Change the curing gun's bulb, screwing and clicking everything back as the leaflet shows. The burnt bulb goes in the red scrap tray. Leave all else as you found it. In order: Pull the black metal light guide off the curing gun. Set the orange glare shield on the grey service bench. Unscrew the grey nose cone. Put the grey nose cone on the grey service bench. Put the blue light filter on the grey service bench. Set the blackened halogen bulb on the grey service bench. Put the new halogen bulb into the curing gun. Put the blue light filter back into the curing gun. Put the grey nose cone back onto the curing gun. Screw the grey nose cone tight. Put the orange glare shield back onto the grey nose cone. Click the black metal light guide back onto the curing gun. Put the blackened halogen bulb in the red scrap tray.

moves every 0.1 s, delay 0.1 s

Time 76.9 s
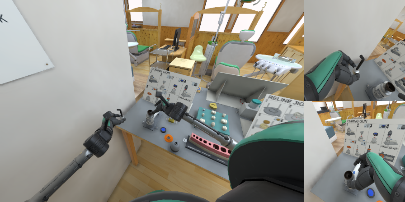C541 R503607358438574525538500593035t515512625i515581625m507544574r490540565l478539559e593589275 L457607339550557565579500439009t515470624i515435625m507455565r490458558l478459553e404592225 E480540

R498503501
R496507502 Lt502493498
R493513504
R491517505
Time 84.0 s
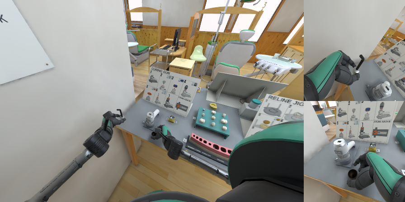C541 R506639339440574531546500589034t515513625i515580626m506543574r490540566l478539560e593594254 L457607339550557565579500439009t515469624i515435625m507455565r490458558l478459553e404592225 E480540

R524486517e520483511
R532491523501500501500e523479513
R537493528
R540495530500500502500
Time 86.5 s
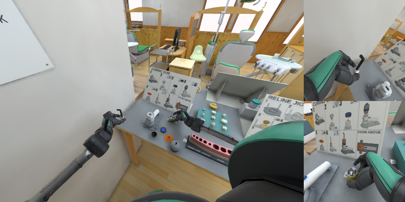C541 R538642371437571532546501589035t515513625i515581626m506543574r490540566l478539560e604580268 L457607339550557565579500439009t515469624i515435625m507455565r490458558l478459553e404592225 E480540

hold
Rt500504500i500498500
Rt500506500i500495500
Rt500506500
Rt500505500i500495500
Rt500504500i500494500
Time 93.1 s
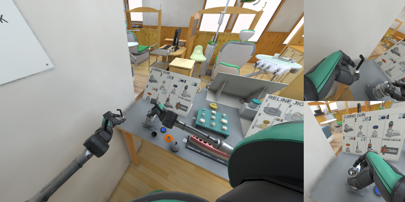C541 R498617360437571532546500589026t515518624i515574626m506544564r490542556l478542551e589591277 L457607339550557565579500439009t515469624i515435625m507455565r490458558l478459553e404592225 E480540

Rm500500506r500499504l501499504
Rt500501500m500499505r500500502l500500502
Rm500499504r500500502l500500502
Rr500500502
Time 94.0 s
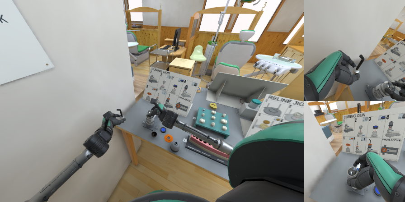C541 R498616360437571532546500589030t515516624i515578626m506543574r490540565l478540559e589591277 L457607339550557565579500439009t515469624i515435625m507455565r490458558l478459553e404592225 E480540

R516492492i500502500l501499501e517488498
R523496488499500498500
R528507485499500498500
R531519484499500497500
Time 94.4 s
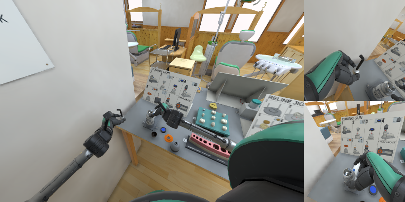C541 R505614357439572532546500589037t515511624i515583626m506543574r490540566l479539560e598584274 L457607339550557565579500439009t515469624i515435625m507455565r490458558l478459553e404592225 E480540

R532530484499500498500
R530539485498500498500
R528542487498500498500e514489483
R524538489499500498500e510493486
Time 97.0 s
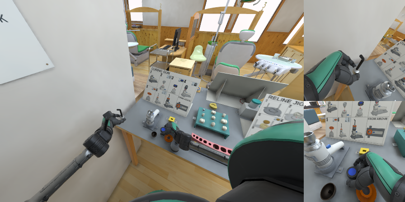C541 R521649349442576530546500589032t516514625i515579626m506543574r490540566l479539560e600587262 L457607339550557565579500439009t515469624i515435625m507455565r490458558l478459553e404592225 E480540

Ri500495500
Rt498504500i499494500
Rt498504500i499494500
Rt499505500i500494500
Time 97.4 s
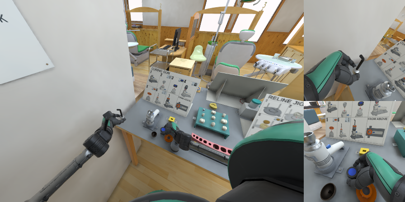C541 R521649349442576530546500589027t516517625i515574626m506543574r490540566l479539560e600587262 L457607339550557565579500439009t515469624i515435625m507455565r490458558l478459553e404592225 E480540

Rt499505500i500493500
Rt499505499i500492499
Rt499504499i500495499
Rt500508498i501491497m500500499r500500498l500501498
Rt500512498i502487497m500500497r500500497l500500497
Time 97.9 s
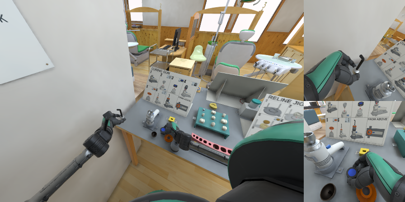C541 R521648349443576530546500589023t516518625i515570626m506543574r490540566l479539560e600587262 L457607339550557565579500439009t515469624i515435625m507455565r490458558l478459553e404592225 E480540

Rt500513498l501500497
Rm500500497r500500497l501500497
Rm500500497r500500497
Rm500500497l500500498
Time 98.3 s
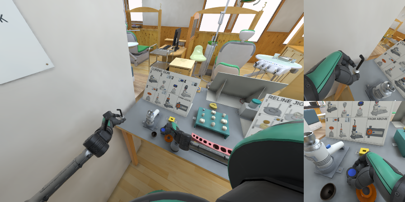C541 R521649349442576530546500589022t517519624i516569626m506543570r491540562l479539556e600587262 L457607339550557565579500439009t515469624i515435625m507455565r490458558l478459553e404592225 E480540

Rm500500497r499500497l500500498
R500499500
R499497500m500500497r500501497l500501498
R498489501t499510498i500490497m500500497l500501498
R495478503500499500500t500507499i500494498r500501498e506492509
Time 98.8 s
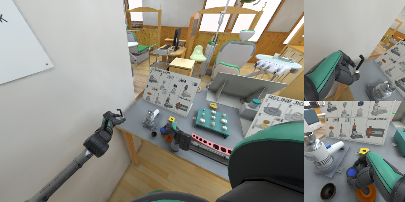C541 R521648349443576530546500589022t516519624i516569626m506543566r490540558l479540553e601586262 L457607339550557565579500439009t515469624i515435625m507455565r490458558l478459553e404592225 E480540

R492467504t500506499i500495499m500501499r499502499l500501500e507488514
R488457505500498499500t501506499m500501501r499501501e507487517
R485450507500498500500l500500501e505488519
R484447508500497500500i501493499m500500502
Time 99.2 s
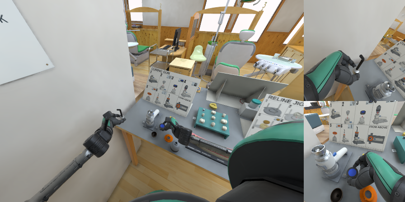C541 R517633351442577529544500590023t516519624i515570626m506544565r490542558l478541553e603582268 L457607339550557565579500439009t515469624i515435625m507455565r490458558l478459553e404592225 E480540

R482448509t500507499i501492498m500500501
R480452510500498500500t500508499i501491498m500500499r500500499
R477463511500497500500t500510499i501490498r500501498l500501499
R474476513t500511499i501489498m500501498
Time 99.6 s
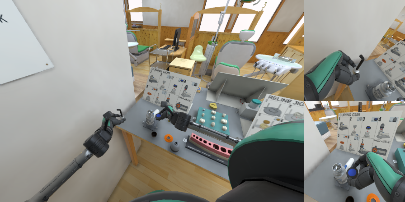C541 R509613355441576527542500591023t516519624i515569625m506544565r490542558l478540553e600581277 L457607339550557565579500439009t515469624i515435625m507455565r490458558l478459553e404592225 E480540

R474490513500498500500t500510498i501490498m500501498r500501498l500501498e477511519
R478501512500498500500t500506499i501494499m500500499r500500499l501500499
R485508508m500499501r500500501l501500501
R492510504500499500500i501495499
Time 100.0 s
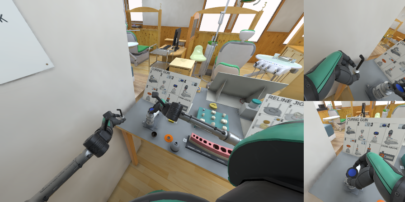C541 R499610360441577525539500592024t516519624i515569625m506545564r490543556l478541551e591586282 L457607339550557565579500439009t515469624i515435625m507455565r490458558l478459553e404592225 E480540

R497507501m500500502r500499502l500499502
Rm500500502
Rt500506499i501494499
R500500500
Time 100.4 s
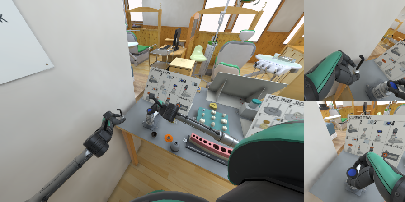C541 R498612360441577525538500592023t516519624i515570625m506544566r490541559l478540553e590586282 L457607339550557565579500439009t515469624i515435625m507455565r490458558l478459553e404592225 E480540

hold
R500500500502500500500
R500500499505500498500
R500500498508500497500
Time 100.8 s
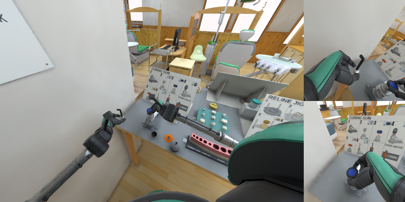C541 R498612361441576527538497592023t516519624i515570626m506544566r490541559l478540553e590587282 L457607339550557565579500439009t515469624i515435625m507455565r490458558l478459553e404592225 E480540

R499500498509500496500
R499501498507500497500
R499501499504500499500
R500501500
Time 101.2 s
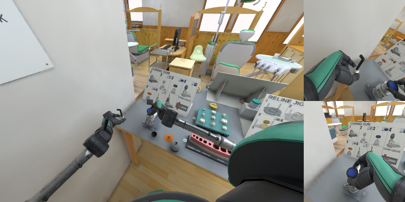C541 R497613360444576534538486592023t516519624i515570626m506544566r490541559l478540553e590588280 L457607339550557565579500439009t515469624i515435625m507455565r490458558l478459553e404592225 E480540

R500502500
R501502500
R501502501
hold
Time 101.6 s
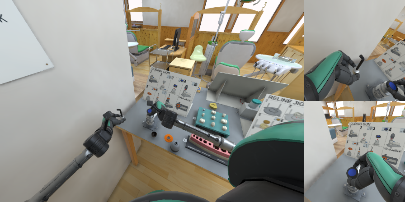C541 R498613360444576534538486592023t516519624i515570626m506544566r490541559l478540553e590588280 L457607339550557565579500439009t515469624i515435625m507455565r490458558l478459553e404592225 E480540

R500500501
R500500501499500500500
R501501501497500501500
R501502501495500502500
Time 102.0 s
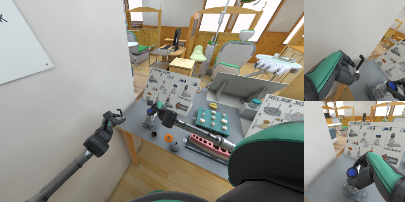C541 R498614361444576533538488592023t516519624i515570625m506544566r490541559l478540553e590588280 L457607339550557565579500439009t515469624i515435625m507455565r490458558l478459553e404592225 E480540

R501502501494500503500
R500501501494500502500
R500502501494500502500
R500501501495500502500
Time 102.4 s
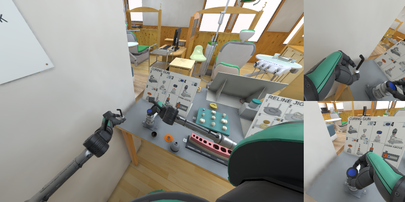C541 R498615361441576527538497592023t516519624i515570625m506544566r490541559l478540553e590587281 L457607339550557565579500439009t515469624i515435625m507455565r490458558l478459553e404592225 E480540

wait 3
Rt500503500i500497500
Rt500501500i499500500
R500501500t500499500i500501500
Rt500498500i500502500
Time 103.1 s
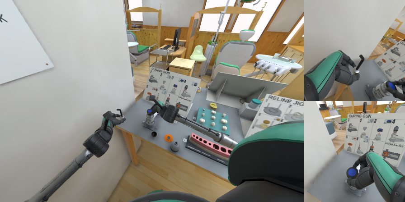C541 R498615361440576525538500592024t516518624i514571626m506544566r490541559l478540553e590587281 L457607339550557565579500439009t515469624i515435625m507455565r490458558l478459553e404592225 E480540

Rt500497500i501502500
Rt500497500i500503500
Rt500497500i500505500m500500502r500500502l500500501
Rt499500500m500499504r500498503l501499503
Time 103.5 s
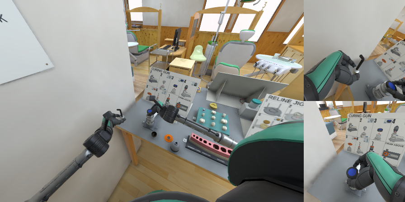C541 R498615361440576525538500592029t516515624i515574626m506544566r490541559l478540553e590587281 L457607339550557565579500439009t515469624i515435625m507455565r490458558l478459553e404592225 E480540

Rm500500505r500498503l501498503
Rm500500505r500498503l501499503
Rm500500504r500500502l501499502
Rr500500502l500500502
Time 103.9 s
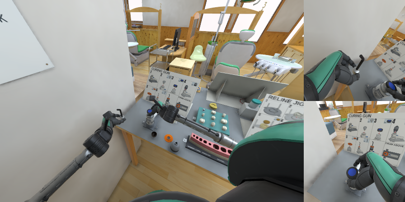C541 R498615361440576525538500592030t515516624i515577626m506544572r490539562l479539557e590587281 L457607339550557565579500439009t515469624i515435625m507455565r490458558l478459553e404592225 E480540

Rr500500502l500500502
Rr500500502
hold
R500499500t500497500i500503500r500501501l500500501
R500497500500499499500r500501501
R500495500501497499500
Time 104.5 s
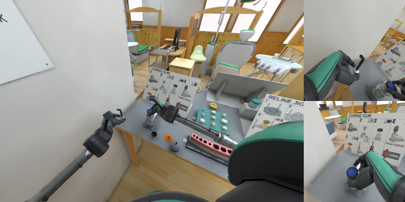C541 R498615361440576525538500592031t515515624i515578626m506543574r490540565l478539559e590587281 L457607339550557565579500439009t515469624i515435625m507455565r490458558l478459553e404592225 E480540

R500493500501494498500t500499500
R500491500502490497500
R501490500503486495500e515481509
R502492499504484494500e517478508
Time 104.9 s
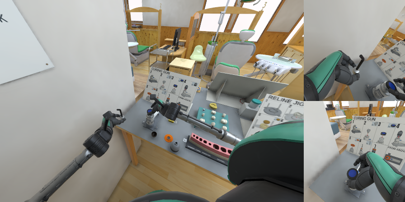C541 R498611361441579519525495597034t515513624i515580626m506543574r490540566l478539560e594582284 L457607339550557565579500439009t515469624i515435625m507455565r490458558l478459553e404592225 E480540

R503494497505483494500e517477506
R504496495504482495500
R506498494504482494500
R506499494504482494500
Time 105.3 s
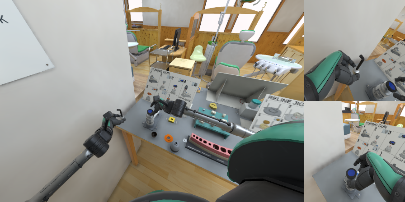C541 R500610359444583510500488599034t515513624i515580626m506543574r490540566l478539560e601573286 L457607339550557565579500439009t515469624i515435625m507455565r490458558l478459553e404592225 E480540

R506499493504482494500
R507499493504482494500
R507499492504482494500
R506499493504482494500
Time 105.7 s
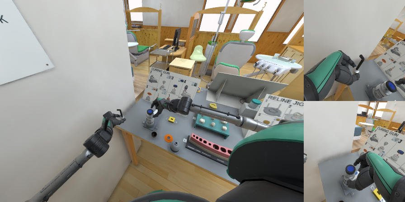C541 R502610356450586503477483596034t515513624i515580626m506543574r490540566l478539560e605566287 L457607339550557565579500439009t515469624i515435625m507455565r490458558l478459553e404592225 E480540

R506499493504482494500
R507500493504482494500
R507500492504482495500
R507501492504482495500
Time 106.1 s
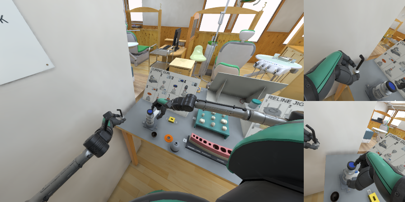C541 R505610353458591496449481584034t515513624i515580626m506543574r490540566l478539560e609556289 L457607339550557565579500439009t515469624i515435625m507455565r490458558l478459553e404592225 E480540

R507502492505482494500
R507504491505482494500
R507505491504482494500
R507505491504482494500
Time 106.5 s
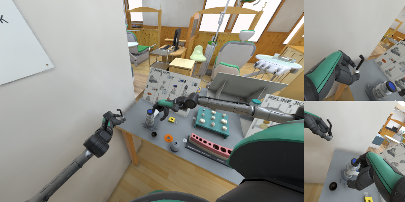C541 R509612349467594493428481567034t515513624i515580626m506543574r490540566l478539560e609553289 L457607339550557565579500439009t515469624i515435625m507455565r490458558l478459553e404592225 E480540

R508505489504482494500
R510507486504482494500
R513509484505482494500
R516512480505481494500
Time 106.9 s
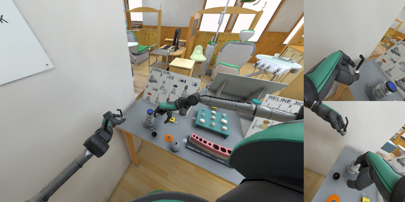C541 R513615344478597492412484545034t515513624i515580626m506543574r490540566l478539560e610552288 L457607339550557565579500439009t515469624i515435625m507455565r490458558l478459553e404592225 E480540

R520514476504482494500
R522515474504482494500
R523516473504482494500
R522516473504482494500
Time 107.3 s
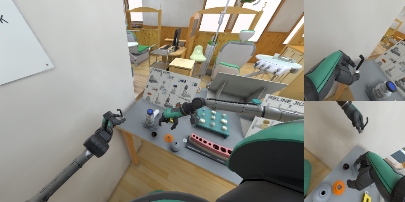C541 R522621334488599494403489520034t515513624i515580626m506543574r490540566l478539560e613547285 L457607339550557565579500439009t515469624i515435625m507455565r490458558l478459553e404592225 E480540

R522516473504482494500
R521515474504483494500
R519514477503485495500
R515510482502488496500
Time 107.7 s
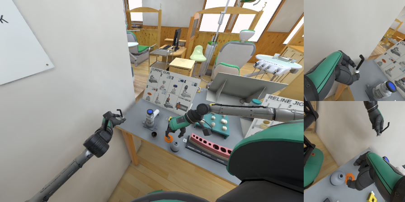C541 R531627323497600498400497497034t515513624i515580626m506543574r490540566l478539560e616542282 L457607339550557565579500439009t515469624i515435625m507455565r490458558l478459553e404592225 E480540

R510507488501492497500
R506504493501495498500
hold
hold
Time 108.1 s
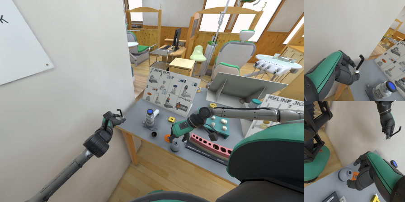C541 R534630320500600500401500488034t515513624i515580626m506543574r490540566l478539560e616541281 L457607339550557565579500439009t515469624i515435625m507455565r490458558l478459553e404592225 E480540

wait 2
Ri500501500
Rt500497500i501505500m499500504
Rt500490501i503513501m499505522
Rt500481500i505519500m498527543
Rt500479499i506517499m500552546
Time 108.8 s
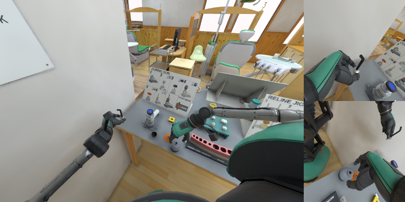C541 R534630320500600500401500488045t515507625i517589627m506544587r490540566l478539560e616541282 L457607339550557565579500439009t515469624i515435625m507455565r490458558l478459553e404592225 E480540

Rt500484498i506513498m498556529
Rm503539509
Rm502518500
hold
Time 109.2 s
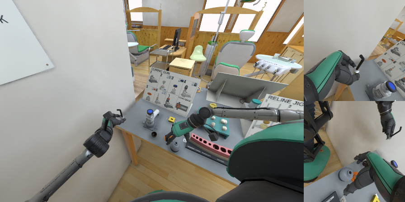C541 R534630320500600500401500488096t515489623i523604625m504600626r490540566l478539560e616541282 L457607339550557565579500439009t515469624i515435625m507455565r490458558l478459553e404592225 E480540

R500500500t500502501i500495501m500497500
R500504500t500508502i500490501m500490500
R500508499t500511502i500486501m500488500
R500510499t500513501i501489500m500488500
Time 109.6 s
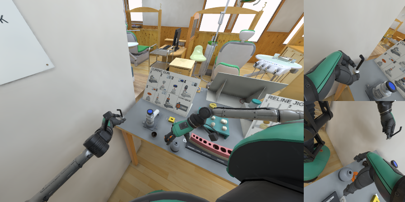C541 R534631320500600500401500488092t515492624i523597626m506599625r490540566l478539560e616542282 L457607339550557565579500439009t515469624i515435625m507455565r490458558l478459553e404592225 E480540

R500510499t500510500i500490500m500488500
R499508499i500497500m500495500
R499506500t500504499i500496500m500495500
R500507500t500498500i500499500m500498500
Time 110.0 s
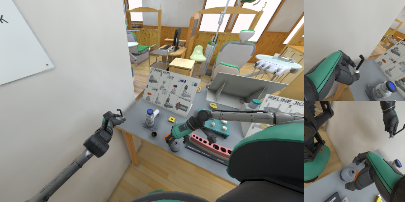C541 R534634320500600500401500488068t515504625i523587626m506587625r490540566l478539560e615544282 L457607339550557565579500439009t515469624i515435625m507455565r490458558l478459553e404592225 E480540

R500509500t500504500i500496499m500495499r500500499l501501499
R500510500t500502500i500498500m500499500r500499500l501500500
R500510500t500502499i500499500r500500501
R500510500t500503499r500500501
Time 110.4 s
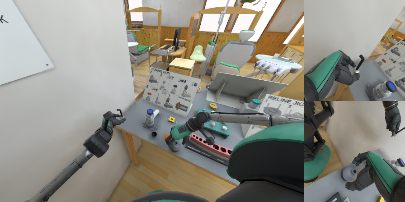C541 R534638320500600499401500488062t515506625i523584625m506584625r490540566l479539559e615547283 L457607339550557565579500439009t515469624i515435625m507455565r490458558l478459553e404592225 E480540

R500509500t500502500i500498500m500498500
R500508500t500509500i500495500m500495499r500500497l500501498
R500507500t500501500i500501500m500501500r500500499l500501500
R500506500i500502500m500502500
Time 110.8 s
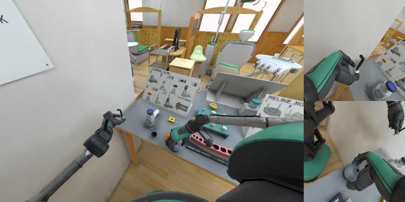C541 R534642320500600500401500488055t515511624i524581626m506581625r490540565l479539559e614550283 L457607339550557565579500439009t515469624i515435625m507455565r490458558l478459553e404592225 E480540

R500504500r500500501l500500501
R500502500r500500501
hold
hold
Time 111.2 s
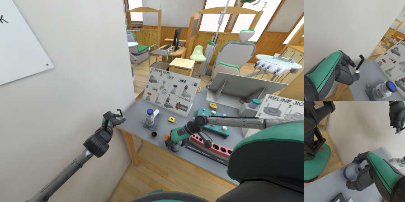C541 R534644320500600500401500488060t515509624i524584625m506584625r490540566l479540560e614550283 L457607339550557565579500439009t515469624i515435625m507455565r490458558l478459553e404592225 E480540

Rt500506500i500495500m500495500
hold
Rm500495500
Rt500504500i500495500m500495500
Rt500504500i500495500m500495500
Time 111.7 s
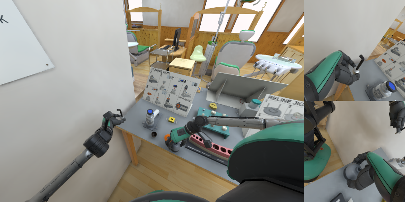C541 R534644320500600500401500488050t515514624i524580626m506580625r490540566l479539560e614550283 L457607339550557565579500439009t515469624i515435625m507455565r490458558l478459553e404592225 E480540

Rt500499500i500495500m500499500
Rt500501500i500499500m500499500
Rt500508499i500497499m500497499r500500499l500500499
Rt501516498i499495499m500493498r500500497l500500497
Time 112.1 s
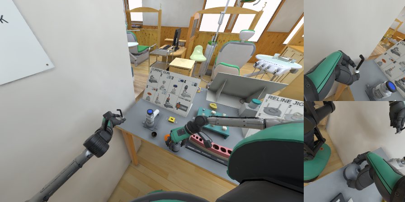C541 R534644320500600500401500488048t515514624i524576626m506578625r490540566l479539560e614550283 L457607339550557565579500439009t515469624i515435625m507455565r490458558l478459553e404592225 E480540

Rt501519497i499492499m500492498
Rm500492498r500500497l501500497
Rt501518497i499491499m500490498r500500497l501501498
Rl501501498
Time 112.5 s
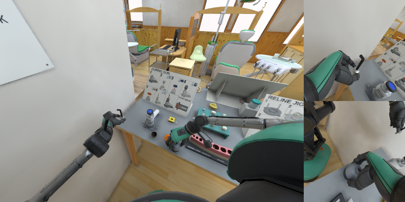C541 R534644320500600500401500488045t515517624i523576625m506577625r490540563l479540556e614550283 L457607339550557565579500439009t515469624i515435625m507455565r490458558l478459553e404592225 E480540

Rr500500497l500500498
Rr500500497l500500498
R500499500
R500497499r500501498l500501498
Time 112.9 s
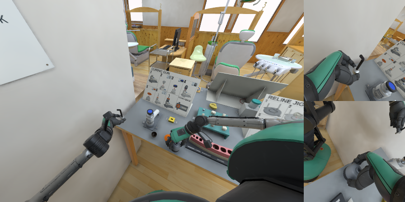C541 R534644320500600500401500488045t515516624i523576625m506577625r490540559l479540554e614550283 L457607339550557565579500439009t515469624i515435625m507455565r490458558l478459553e404592225 E480540

R499491501
R496484504
R492477509r500501498l500501498
R487472515
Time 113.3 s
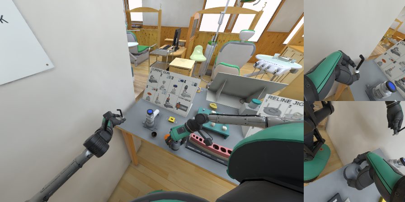C541 R532638321500600500401500488045t515516624i523576625m506577625r490541557l478541552e614548283 L457607339550557565579500439009t515469624i515435625m507455565r490458558l478459553e404592225 E480540

R481468521
R475466526r499502499
R473465530e486513518
R472465531
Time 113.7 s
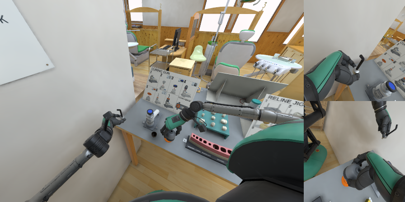C541 R524626330500600499401500488045t515516624i523576625m506577625r490542556l478542551e612551286 L457607339550557565579500439009t515469624i515435625m507455565r490458558l478459553e404592225 E480540

R472465531
R472466530
R472467531501501500500
R472470531
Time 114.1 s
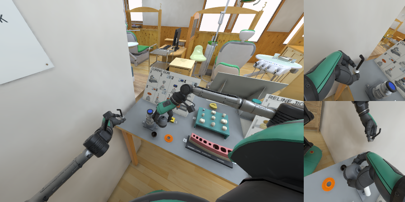C541 R511610344500600499401500488045t515516624i523576625m506577625r490543556l478542550e600558298 L457607339550557565579500439009t515469624i515435625m507455565r490458558l478459553e404592225 E480540

R472476531
R473483530
R476492526
R480501521
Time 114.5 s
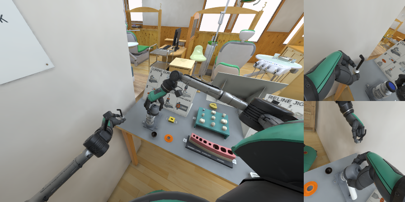C541 R500602356500600499401500489045t515516624i523576625m506577625r490543556l478542550e587562307 L457607339550557565579500439009t515469624i515435625m507455565r490458558l478459553e404592225 E480540

R486506515
R493506508
R497504504
hold
